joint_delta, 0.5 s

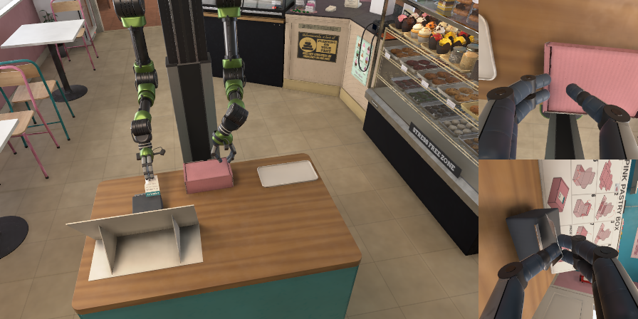R joints 5 -8 92 6 -54 -11, 584 -232 126, 94 8 -34, 34 3 94, 0, tips 0 -4 143, 12 6 146, -12 8 146. L joints -6 11 84 39 -89 98, 537 104 134, 1 1 -100, 1 -100 -1, 20, tips 0 19 146, 12 -18 147, -12 -18 147. Torso joints 781. Base. Camera 1808 10 1123, -78 10 -62, 16 99 -4

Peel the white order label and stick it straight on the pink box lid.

R288454602372425766500t500507497i500493497m500492497 L500501499500500500501t500500500i500500500m500500500 B500500500
